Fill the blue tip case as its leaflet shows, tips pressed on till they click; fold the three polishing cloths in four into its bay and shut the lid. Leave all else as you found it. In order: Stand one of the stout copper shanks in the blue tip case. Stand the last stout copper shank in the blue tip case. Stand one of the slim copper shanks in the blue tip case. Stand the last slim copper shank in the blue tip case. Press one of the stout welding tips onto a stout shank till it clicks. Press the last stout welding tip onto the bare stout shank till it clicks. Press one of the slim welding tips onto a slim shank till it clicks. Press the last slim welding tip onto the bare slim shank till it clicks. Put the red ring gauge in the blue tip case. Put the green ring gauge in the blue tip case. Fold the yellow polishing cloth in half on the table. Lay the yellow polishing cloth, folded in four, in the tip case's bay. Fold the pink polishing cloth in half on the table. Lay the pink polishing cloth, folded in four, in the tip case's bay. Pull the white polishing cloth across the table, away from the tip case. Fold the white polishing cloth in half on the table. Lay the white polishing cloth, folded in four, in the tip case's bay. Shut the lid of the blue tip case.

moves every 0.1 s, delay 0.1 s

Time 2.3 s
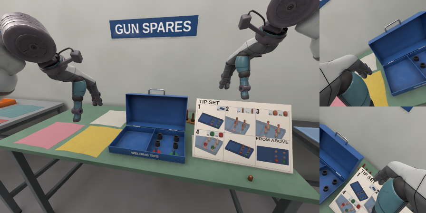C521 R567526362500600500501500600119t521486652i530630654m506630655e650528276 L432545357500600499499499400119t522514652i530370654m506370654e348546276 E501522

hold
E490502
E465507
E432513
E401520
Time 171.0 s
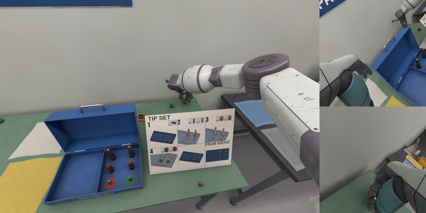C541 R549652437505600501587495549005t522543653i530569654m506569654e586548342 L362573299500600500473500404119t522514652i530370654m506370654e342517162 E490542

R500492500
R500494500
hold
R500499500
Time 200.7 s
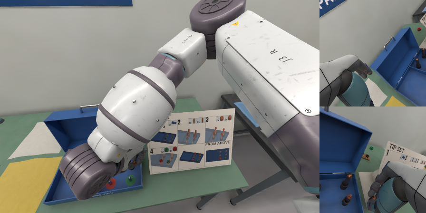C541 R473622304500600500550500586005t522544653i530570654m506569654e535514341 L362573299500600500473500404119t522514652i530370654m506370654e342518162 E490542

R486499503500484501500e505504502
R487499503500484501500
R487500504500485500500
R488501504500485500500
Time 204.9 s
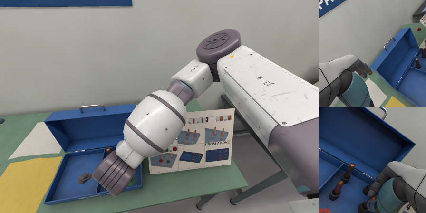C541 R463638313500600506493494600005t521544653i530570654m506569654e545533345 L362573299500600500473500404119t522514652i530370654m506370654e342518162 E490542

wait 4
Rt501513496i500492497m500495498
Rt501517494i500489496m500493497
R500501500
Ri499489496
R500502500
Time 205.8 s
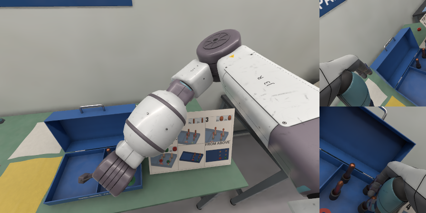C541 R463638313500600506493494600004t521545652i530570654m505568654e546533345 L362573299500600500473500404119t522514652i530370654m506370654e342518162 E490542

hold
R500502500
R500503500
hold
R500503500
R500504500
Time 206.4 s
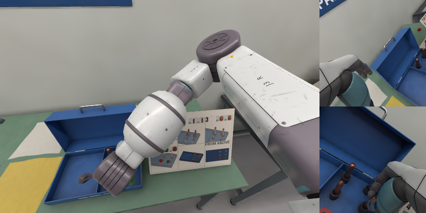C541 R463639313500600506493494600004t521545652i530570654m505568654e545534345 L362573299500600500473500404119t522514652i530370654m506370654e342518162 E490542

hold
R500504500
R500504500
hold
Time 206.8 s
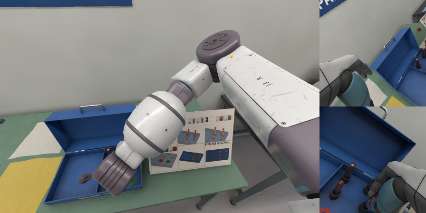C541 R463639313500600506493494600004t521545652i530570654m505568654e545534345 L362573299500600500473500404119t522514652i530370654m506370654e342518162 E490542

R500505500
hold
R500505500
hold
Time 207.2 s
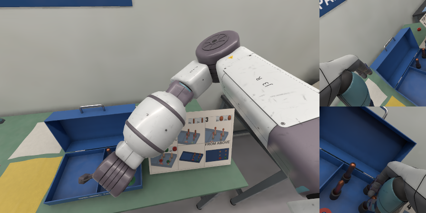C541 R463639313500600506493494600003t521545652i530570654m505568654e545534346 L362573299500600500473500404119t522514652i530370654m506370654e342518162 E490542

R501506500
hold
R500506500
R500506500
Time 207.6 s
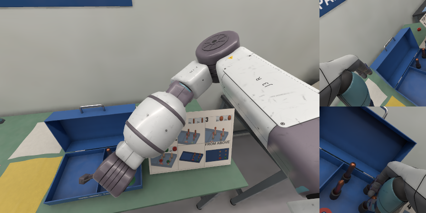C541 R463639313500600506493494600003t521545652i530570654m505568654e545534346 L362573299500600500473500404119t522514652i530370654m506370654e342518162 E490542

hold
R500505500
R500505500
hold
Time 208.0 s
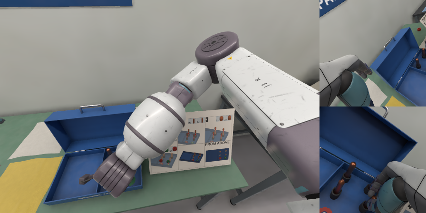C541 R463640313500600506493494600003t521545652i530570654m505568654e545535345 L362573299500600500473500404119t522514652i530370654m506370654e342518162 E490542

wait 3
R500503500
R500501500
R500500500
R500498500
R500497500
hold
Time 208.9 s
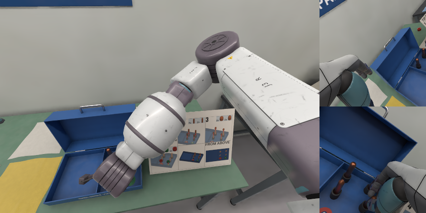C541 R463640313500600506493494600004t521545652i530570654m505568654e545535345 L362573299500600500473500404119t522514652i530370654m506370654e342518162 E490542

hold
R500499500
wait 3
R500501500i500488495
R500502500
